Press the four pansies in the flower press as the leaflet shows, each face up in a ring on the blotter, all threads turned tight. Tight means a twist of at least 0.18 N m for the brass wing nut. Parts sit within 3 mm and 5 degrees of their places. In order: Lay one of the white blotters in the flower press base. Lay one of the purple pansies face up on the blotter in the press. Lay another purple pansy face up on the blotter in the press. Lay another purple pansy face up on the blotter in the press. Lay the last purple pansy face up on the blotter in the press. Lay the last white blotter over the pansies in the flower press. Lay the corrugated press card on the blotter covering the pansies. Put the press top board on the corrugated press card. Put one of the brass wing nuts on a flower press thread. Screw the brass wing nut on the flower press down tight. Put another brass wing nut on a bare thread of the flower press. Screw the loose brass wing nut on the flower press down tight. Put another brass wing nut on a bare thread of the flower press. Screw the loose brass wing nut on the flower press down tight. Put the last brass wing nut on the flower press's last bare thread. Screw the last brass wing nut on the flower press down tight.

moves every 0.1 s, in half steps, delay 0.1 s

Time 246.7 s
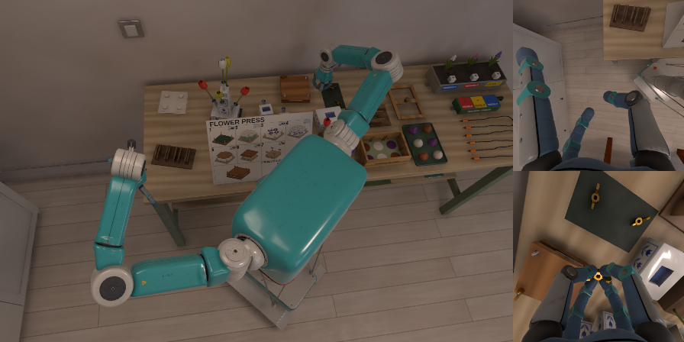C564 R578823521500600500501500400009t500488623i512500622m500511623r489500623e620737472 L412746357474594521563500577024t500519623i594500610m500482623r404500608e417728281

R435494480500442500500
R461520488500466500500
R484536495500486500500
R499528497
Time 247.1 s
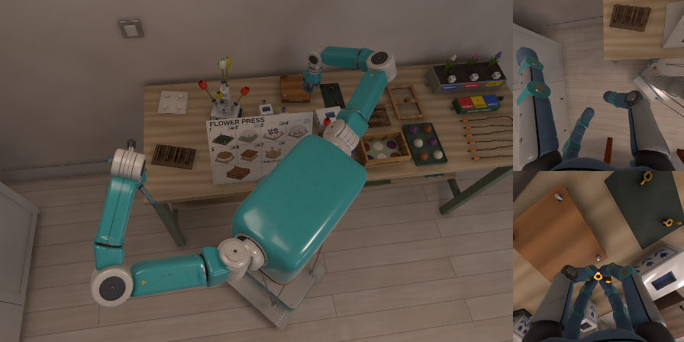C564 R568827518501600500530500404009t500488623i512500622m500511623r489500623e617741475 L411746357474594521563500577024t500519623i594500610m500482623r404500608e417728281

hold
hold
hold
hold
R505508508
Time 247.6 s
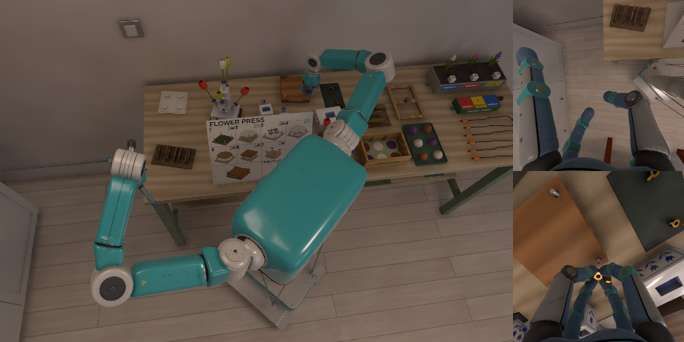C564 R568828518500600500529500404009t500488623i512500622m500511623r489500623e617742476 L411746357474594521563500578024t500519623i594500610m500482623r404500608e417728281

R509516512499500502500
R508516507
R503508502
R499506497
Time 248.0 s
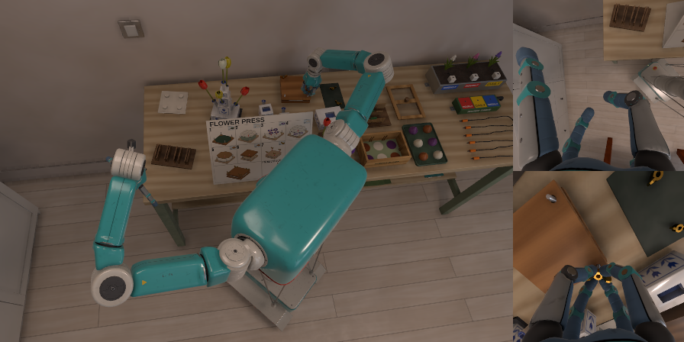C564 R569831520500600499529499404009t500488623i512500622m500511623r489500623e617743476 L412746357474594521563500577024t500519623i594500610m500482623r404500608e417728281

R500506496
R500506496
R498506496
R499506497
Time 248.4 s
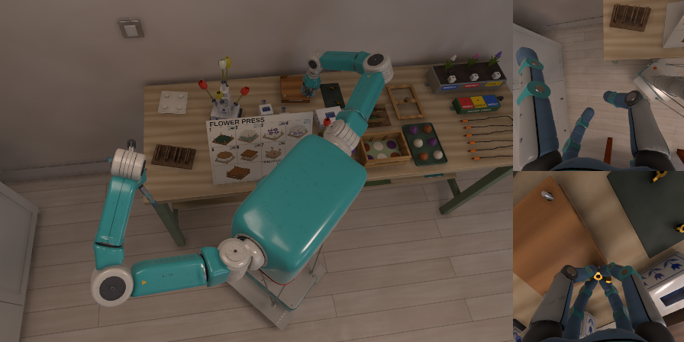C564 R569833519500600500529500404009t500488623i512500622m500511623r489500623e616744476 L411746357474594521563500577024t500519623i594500610m500482623r404500608e417728281

R501506498
R502506501
R502504501i492500497r510500495e493498503
R502502501
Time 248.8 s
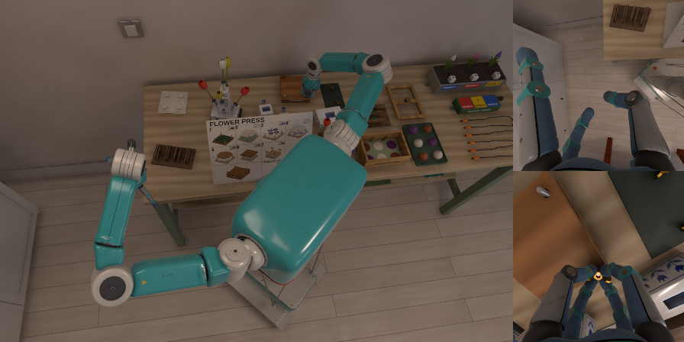C564 R569835519500600499529500404009t500488623i512500622m500510623r489500623e616745477 L412746357474594521563500577024t500519623i594500610m500482623r404500608e417728281

hold
hold
R502500501500546500500t500508496i490499495m500488494r511499494
R500500500501592498500t500511494i486499492m500485491r515499491
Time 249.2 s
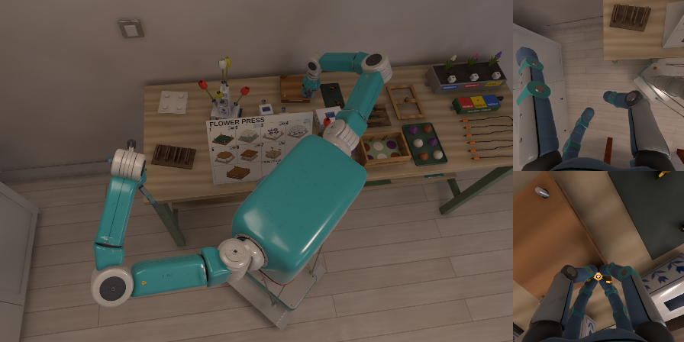C564 R569835519500600500526500403009t500488623i512500623m500511623r489500623e615745477 L412746357474594521563500577024t500519623i594500610m500482623r404500608e417728282

R500500500501608498500i485499492m500484491r516499491
R500500500503610499500i485499491
R501500498503610499500
R500500500500610500500
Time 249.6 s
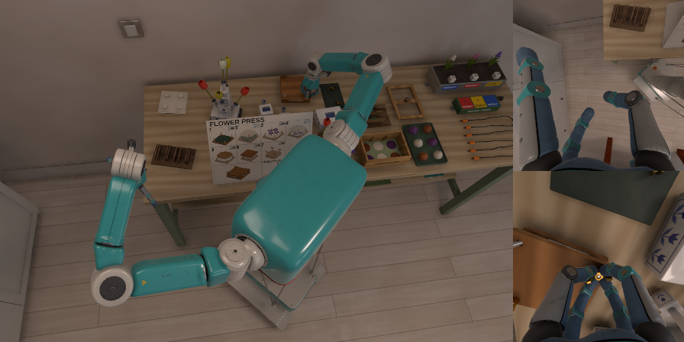C564 R569835520500600500456500410008t500489623i512500623m500510623r490500623e615745477 L412746357474594521563500577024t500519623i594500610m500482623r404500608e417728282

R498500499500610500500m501484491
R498500499501610498500
R498500499500608500500
R498500499500608500500
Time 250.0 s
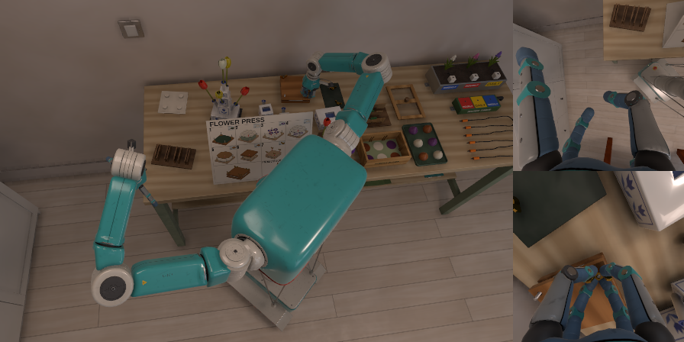C564 R569835520500600501404500471008t500489623i512500623m500510623r490500623e615745477 L412746357474594521563500577024t500519623i594500610m500482623r404500608e417728282

R498500499501610498500e493496503
R497500501501610498500
R497500501502610501500
R497500501502610501500
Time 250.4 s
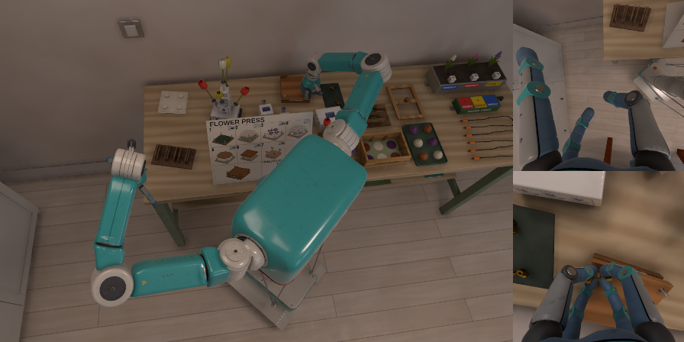C564 R569835520501600500419501559008t500489623i511500622m500510623r490500623e615744477 L412746357474594521563500577024t500519623i594500610m500482623r404500608e417728281

R499500502500610500500
R499500502500610500500t500508496i489500494m501488493r512500493
R499498502503610499500t500503499i496500498m500496498r504500498
R500494500503608499500t500499500i501500500m500501500r499500500
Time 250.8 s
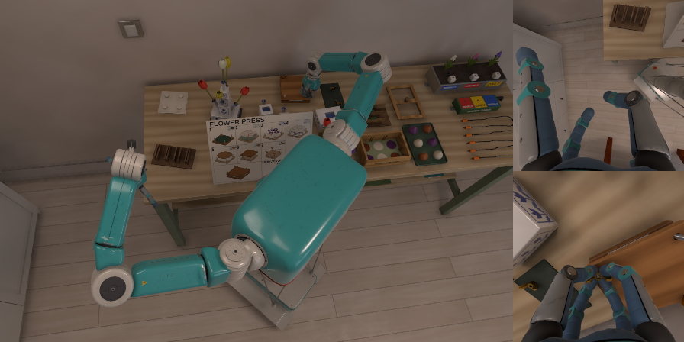C564 R569835520500600500489500599008t500489623i511500622m500510623r489500623e615745477 L412746357474594521563500577024t500519623i594500610m500482623r404500608e417728281

R500494500500610500500t500498500i502500500m500502500r498500500
R500494500500610500500t500497500i503500500m500503500r497500500
R500494500501610498500t500497500i503500500
R500492500501610498500
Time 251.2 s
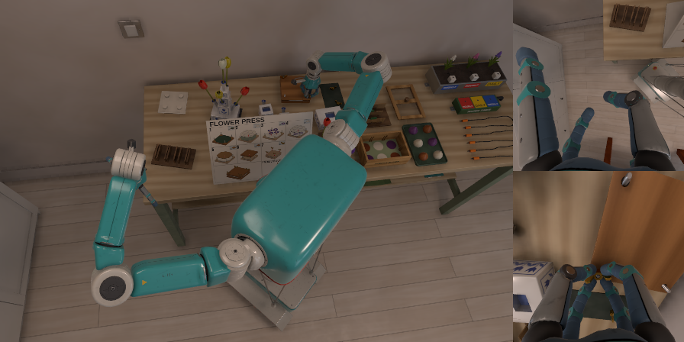C564 R569835520500600499565500576014t500486623i514500623m500513623r486500623e615744477 L411746357474594521563500578024t500519623i594500610m500482623r404500608e417728281

R500492500503610499500r499500499e497494501
R500490500503600499500r500500499e498490499
R499476497
R499464497500496500500i500500499r502500499
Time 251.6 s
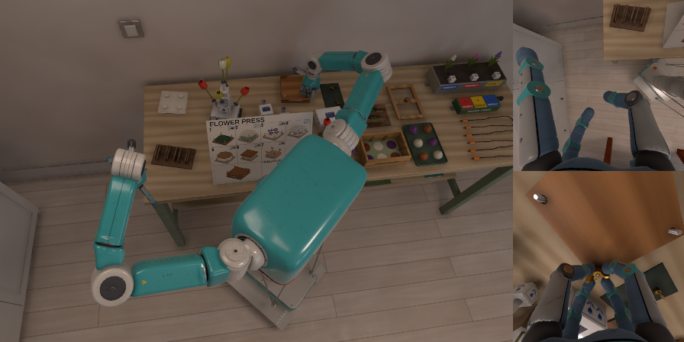C564 R569833520500600500599500512017t500484623i516500623m500514623r483500623e615742477 L412746357474594521563500578024t500519623i594500610m500482623r404500608e417728282

R500472500499440502500
R500488500499400502500m500502500r500500499
R503498499498386499500i500500501r499500500
R503500499500384500500
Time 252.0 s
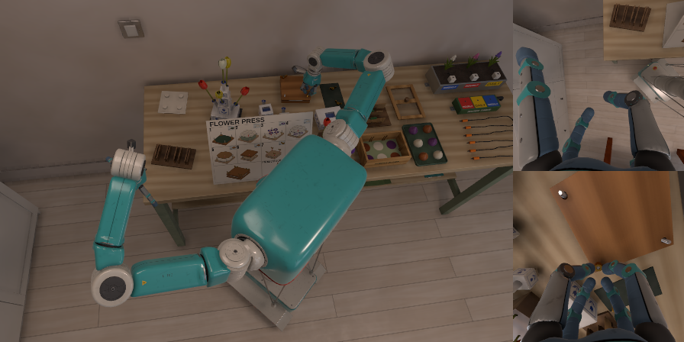C564 R569829520500600500581500559017t500484623i516500622m500515623r485500622e616741476 L412746357474594521563500577024t500519623i594500610m500482623r404500608e417728282

R501498498499384502500i500500501r499500501
R501496498499382502500t500499500m500501500
R500498500499382502500
R502500501500382500500
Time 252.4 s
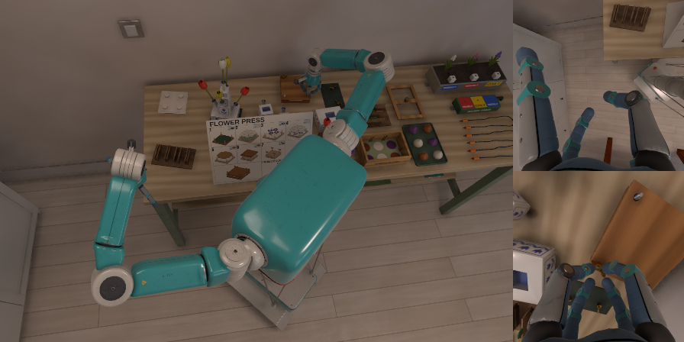C564 R569829520500600500517500599019t500484623i516500623m500516623r484500623e616741476 L412746357474594521563500577024t500519623i594500610m500482623r404500608e417728282

R500498500500384500500
R501498498497384501500
R501498498497384501500e497496501
R500496500499384502500
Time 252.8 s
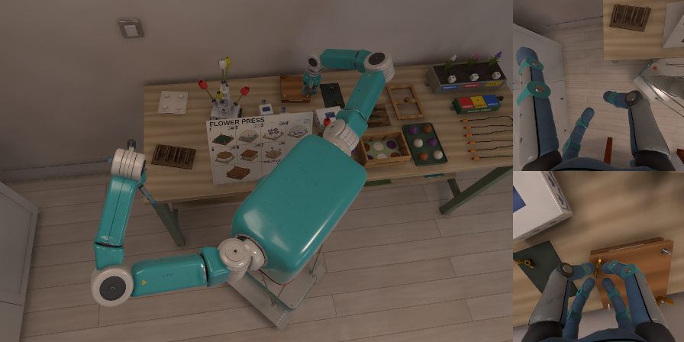C564 R569829520500600500435500576020t500483623i516500623m500517623r483500623e616742476 L411746357474594521563500577024t500519623i594500610m500482623r404500608e417728282

R500496500499382502500
R501498498500382500500
R501498498500384500500
R501498498499384502500
